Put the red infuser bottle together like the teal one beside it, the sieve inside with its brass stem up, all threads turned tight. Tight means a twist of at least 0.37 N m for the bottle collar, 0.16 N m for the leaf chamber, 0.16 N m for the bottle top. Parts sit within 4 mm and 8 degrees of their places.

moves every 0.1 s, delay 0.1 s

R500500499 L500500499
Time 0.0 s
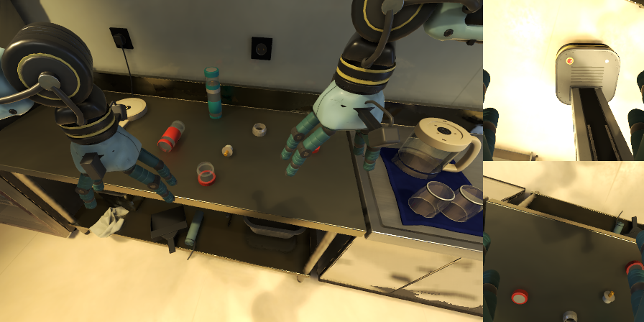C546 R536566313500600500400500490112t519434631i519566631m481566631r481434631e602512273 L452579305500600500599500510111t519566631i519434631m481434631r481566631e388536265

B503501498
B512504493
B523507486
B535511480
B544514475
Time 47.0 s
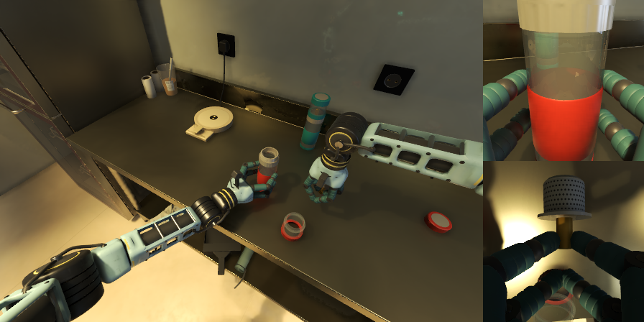C546 R555622338498600499575501434005t519491629i519512630m481503631r481494630e611558285 L520629360578500563563500422050t519534631i519468631m481468631r481534631e427603274

R466438524482537524500 Li501543480m501544479r501455479
R462442526485538527500 Li501543480m501544479r501455479
R459446528488538528500 Li502543480m501544479r501455479
R456450529491538529500 Li502543480m501544479r501455479
R453456530494538530500 Li502543480m501544479r502455479
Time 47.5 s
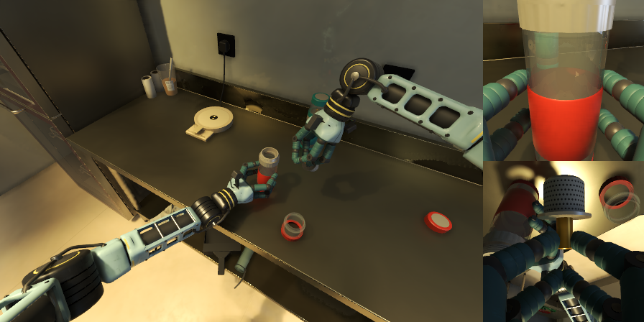C546 R541599347463592487534501406005t519491629i519512630m481503631r481494630e605555291 L521629360578500563563500422050t519534631i519468631m481468631r481534631e427602274

R451465531498537530500 Li502543480m501544479r502455479
R453477530500534528500 Li502543480m501544479r502455479
R463493523502525521500 Li502543480m502544479r502455479
R476506514502516513500 Li502543480m502544479r502455479
R488509506 Li502543480m502544479r502455479
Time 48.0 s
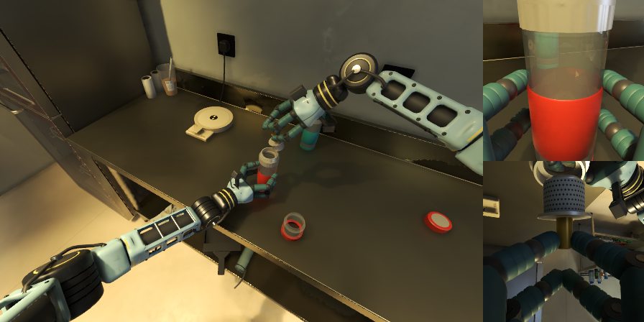C546 R520586361428568512483500401005t519491629i519512630m481503631r481494630e604557292 L520629360578500563563500422050t519534631i519468631m481468631r481534631e427602274

R496507502 Li502543480m502544479r502455479
Li502543480m502544479r502455479
R499501499500501501500 Li502543480m502544479r502455479
Li502543480m502544479r502455479
R499500499 Li502543480m502544479r502455479
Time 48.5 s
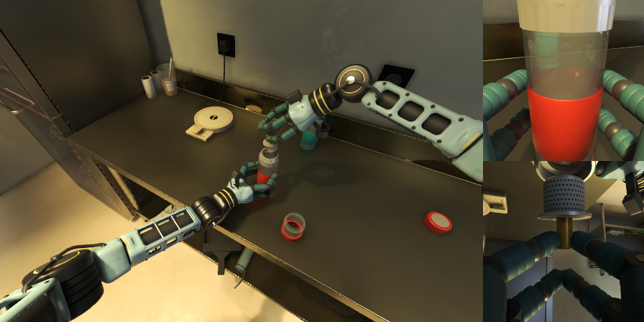C546 R518588362426566517478500402005t519491629i519512630m481503631r481494630e604559292 L521629360578500563563500422050t519534631i519468631m481468631r481534631e427602274

Li502543480m502544479r502455479
R500504499501500502500 Li502543480m502544479r502455479
R501512498501500505500 Li502543480m502544479r502455479
R501517498501500506500 Li502543480m502544479r502455479
R501516498 Li502543480m502544479r502455479
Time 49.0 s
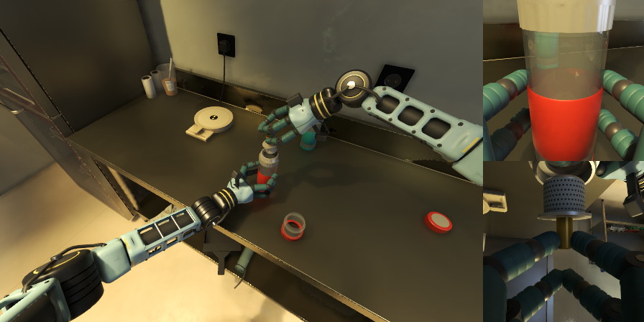C546 R518590362424563517478500403005t519491629i519512630m481503631r481494630e605560291 L521629360578500563563500422050t519534631i519468631m481468631r481534631e427602274

R500512498501500503500 Li502543480m502544479r502455479
R500507498501500503500t499523487i500462472 Li502543480m502544479r502455479
R500504498501500505500 Li502543480m502544479r502455479
R500502499502500508500 Li502543480m502544479r502455479
R502502499503500511500 Li502543480m502544479r502455479
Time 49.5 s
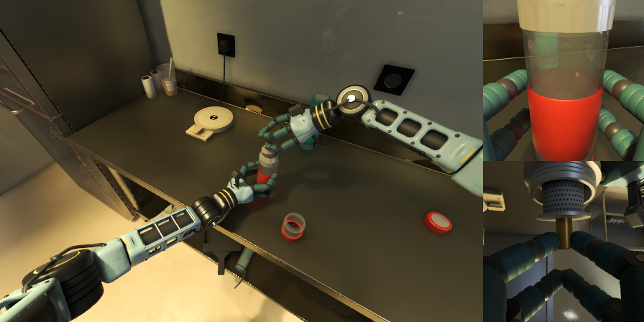C546 R519594361420558518478499402005t518490629i519512630m481503631r481494630e606564289 L521629360578500563563500422050t519534631i519468631m481468631r481534631e427602274

R505503498503500514500 Li502543480m502544479r502455479
R508506497503500515500 Li502543480m502544479r502455479
R508510497503500512500 Li502543480m502544479r502455479
R506513498502500508500 Li502543480m502544479r502455479
R503514498 Li502543480m502544479r502455479
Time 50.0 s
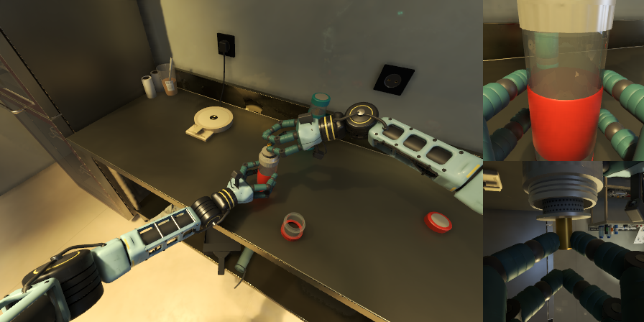C546 R521597361411541520478499402005t518490629i519512630m481503631r481494630e609570285 L520629360578500563563500422050t519534631i519468631m481468631r481534631e427602274

R501512499 Li502543480m502544479r502455479
Li502543480m502544479r502455479
R499503499 Li502543480m502544479r502455479
Li502543480m502544479r502455479
Li502543480m502544479r502455479
